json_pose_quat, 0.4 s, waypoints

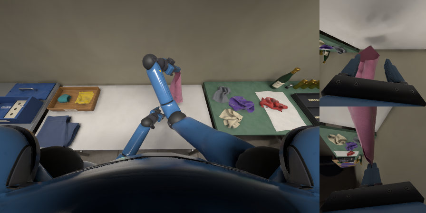R 635 -113 478, 41 -72 -56, 87 50 0, 2. L 497 -20 183, 69 -45 -56, 55 84 0, 70. Base. Head 0 60. Camera 97 0 945, 50 0 -87, 0 -100 0
{"right": {"position": [0.635, -0.113, 0.478], "rotation": [0.407, 0.443, 0.763, -0.235], "gripper": 0.002}, "left": {"position": [0.497, -0.020, 0.183], "rotation": [0.450, 0.252, 0.846, -0.133], "gripper": 0.070}, "base": [0.000, 0.000, 0.000], "head": [0.001, 1.048]}

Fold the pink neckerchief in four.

{"right": {"rotation": [0.408, 0.440, 0.765, -0.233], "gripper": 0.000}, "left": {"position": [0.497, -0.019, 0.183], "rotation": [0.449, 0.255, 0.845, -0.138]}, "base": [0.000, 0.001, 0.000]}
